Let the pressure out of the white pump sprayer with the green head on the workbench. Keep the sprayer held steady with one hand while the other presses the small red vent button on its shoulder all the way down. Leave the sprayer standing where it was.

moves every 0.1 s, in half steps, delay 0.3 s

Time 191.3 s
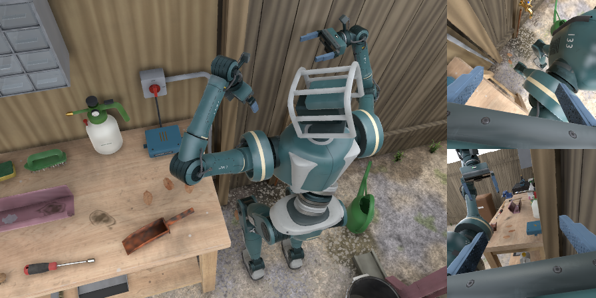C555 R588716518407506465465499594110e670780522 L525717450532590529568499427110e482717382

hold
L500498500
R500502500e501500497 L500494500e500494500
Re504498494 L500488500e500486500
Re505496492 L500482500e500480500
Re507496491 L500476500e500476500
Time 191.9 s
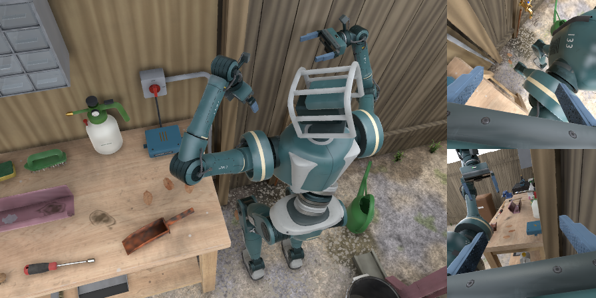C555 R588716518407506465465499594110e670780522 L525717450532590529568499427110e482716382

Re507494489 L500470500e500470500
Re508494486 L500466500e500466500
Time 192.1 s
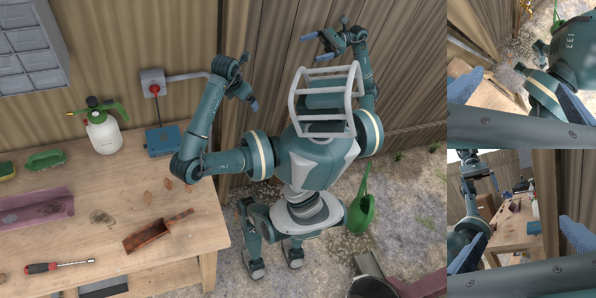C555 R588717518407506465465499594110e671779521 L525716450532590529568499427110e482714382

Re509492484 L500462500e500462500
Re511492483 L500460500e500460500
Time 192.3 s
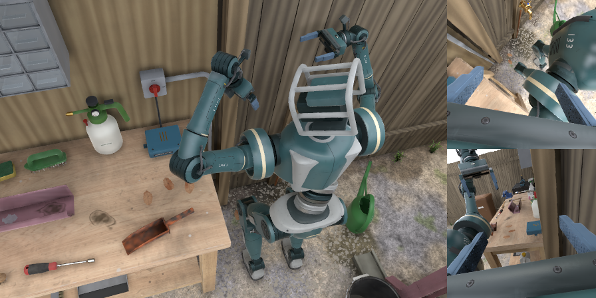C555 R588717518407506465465499594110e672779520 L524713450532590529568499427110e482711382

Re508490482 L500458500e500458500
Re508490482 L500458500e500458500
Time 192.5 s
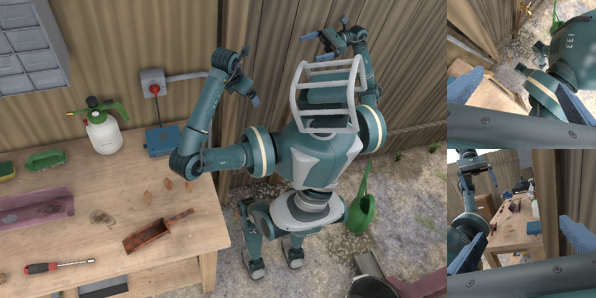C555 R588717518406506465465499594110e673778518 L525709450532590529568499427110e482707382

Re509488479 L500458500e500458500
R500500500e509486479 L500460500e500458500
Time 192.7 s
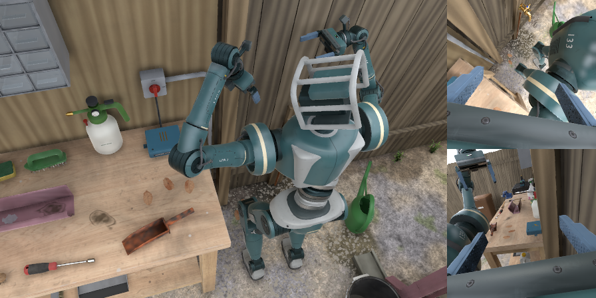C555 R588717518406506465465499594110e674777516 L524704450532590529568499427110e482702382

Re509486479 L500462500e497460499
Re507488480 L500464500e498464501
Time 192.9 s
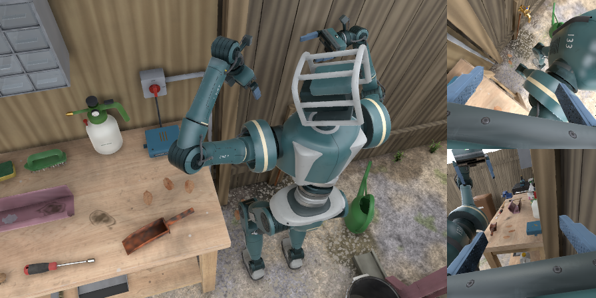C555 R588717518406506465465499594110e675775514 L524700450532590529568499427110e482698383

R500500500e504488483 L500470500e498470501
Re504490488 L500474500e500474500
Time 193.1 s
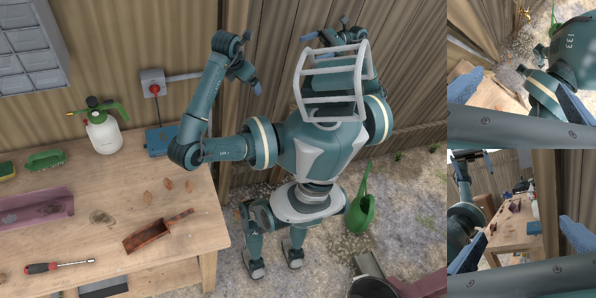C555 R588717518406506465465499594110e675774512 L524695450532590529568499427110e482694382

R500498500e503490490 L500480500e500480500
Re502494493 L500486500e500486500
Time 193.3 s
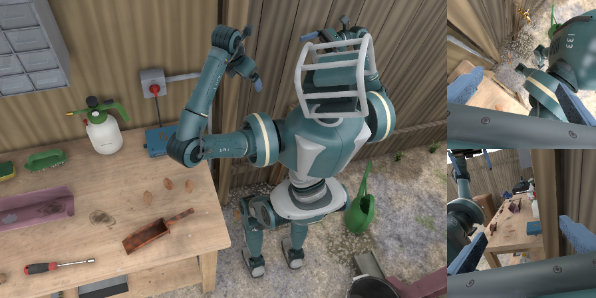C555 R588717518406506465465499594110e676773510 L524691450532590529568499427110e482690383

L500492500
hold
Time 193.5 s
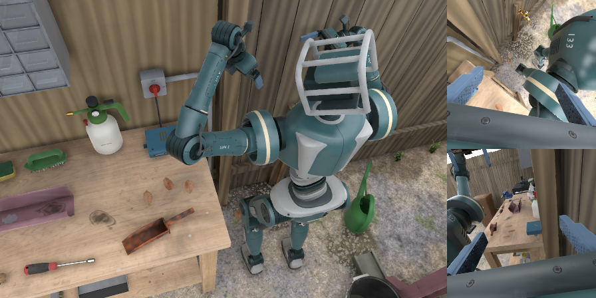C555 R588717518406506465465499594110e677772509 L524689450532590529568499427110e482688382

hold
hold
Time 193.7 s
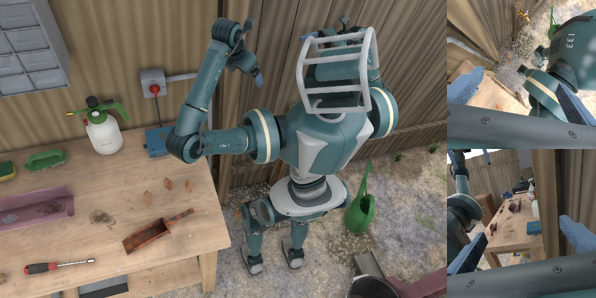C555 R588717518406507465465499594110e677772508 L525688450532590529568499427110e482687382

L488512509499496498483
L475528518498494494500
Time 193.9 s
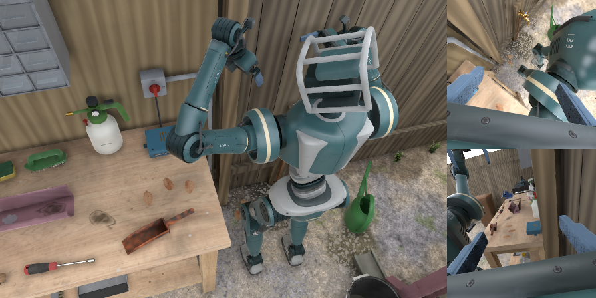C555 R588717518406507465465499594110e677772508 L524688450532590529568499427110e482687382

L460544524496490491500
L449554528498486488500
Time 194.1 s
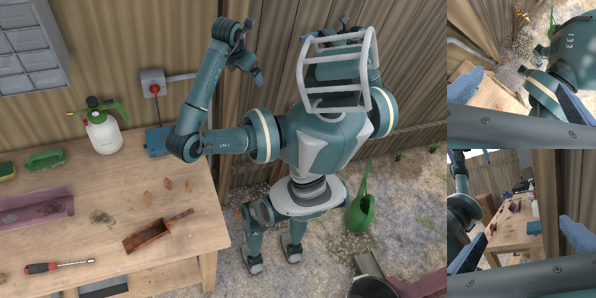C555 R589717518406507465465499594110e677772509 L524688451532590529569499428105e481688383

L437560530498484490500
L428562529498482490500
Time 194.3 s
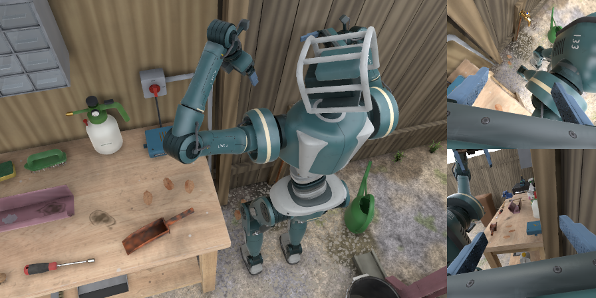C555 R588717518406507465465499594110e677772509 L520693453534589529571495430093e478692384

L433556525499482492500
L441546518500484496500
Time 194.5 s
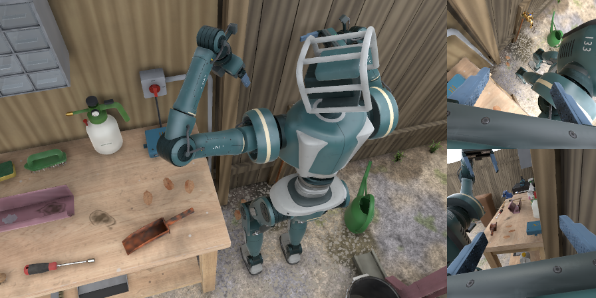C555 R588716518406507465465499594110e677772509 L513699456537588531575492434093e472699385

L445542514501486497500e475568518
L445540514501486497500e499540481
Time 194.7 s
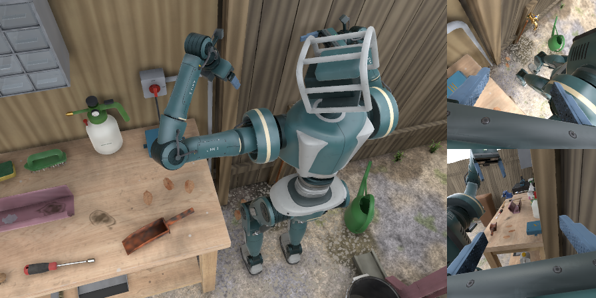C555 R588717518406507465465499594110e677772509 L506706459538587533579489439093e467709388

L445538512501486497500e525500448
L441538509501486497500e533492439
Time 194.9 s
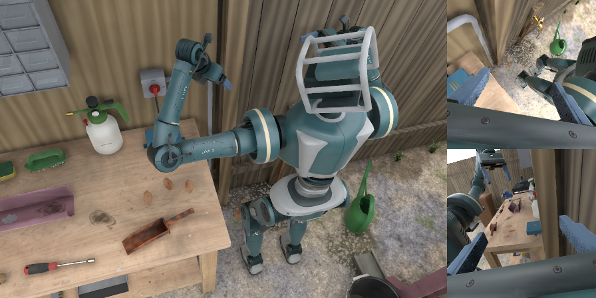C555 R588716518406507465465499594110e677772509 L500710461537586535582488444093e464716391

L430544507504484499500e533496445
L414550509506480498500
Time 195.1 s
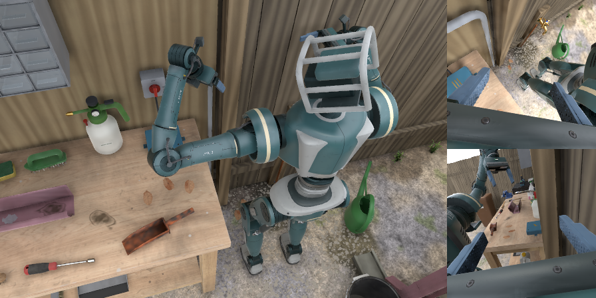C555 R588716518406507465465499594110e677772508 L494714462536585537584487448093e466717386

L406552505508478499500
L404550502508478499500
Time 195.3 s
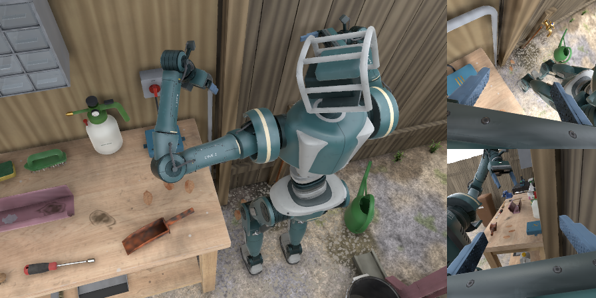C555 R589717518406507465465499594110e677772508 L487719463535584540587487452093e470717380

L404548500509478501500
L402546501510478503500
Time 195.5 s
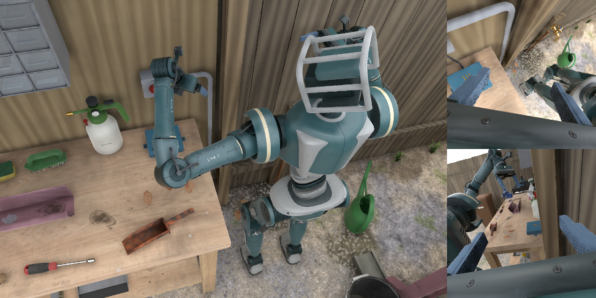C555 R588717518406507465465499594110e677772508 L477724464533583546590487459093e473717375

L401542497510478503500
L401540492510478503500
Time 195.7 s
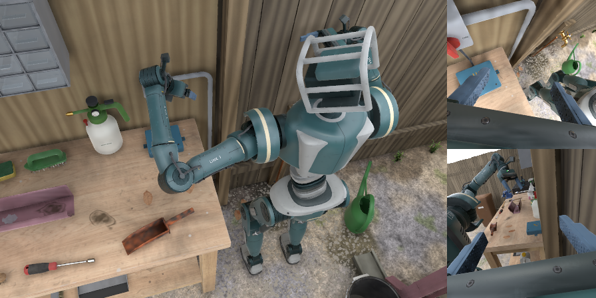C555 R588716518406507465465499594110e677772508 L467730464529581551593488466093e475717373

L400538490512480504500
L400536489514480503500
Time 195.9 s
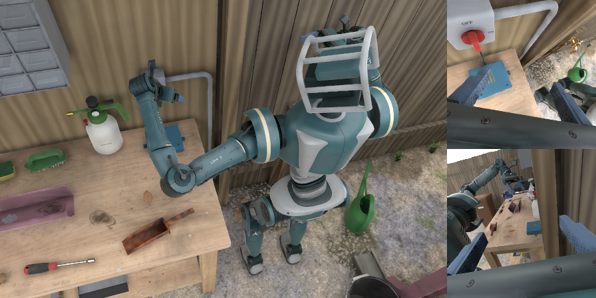C555 R588717518406507465465499594110e677772508 L456734464524579556596490473093e476718371

L399534487514480503500
L399534487515478505500
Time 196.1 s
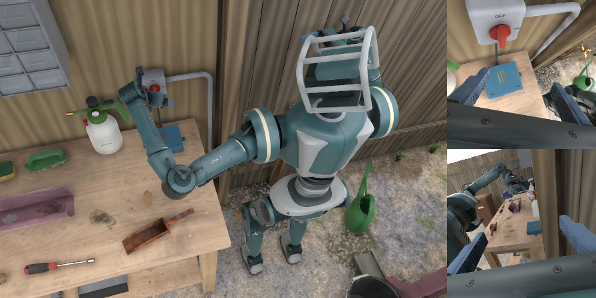C555 R588716518406507465465499594110e677772508 L446738463519577561598492480093e476719371

L398532485517478504500
L397528483517480504500e486524514
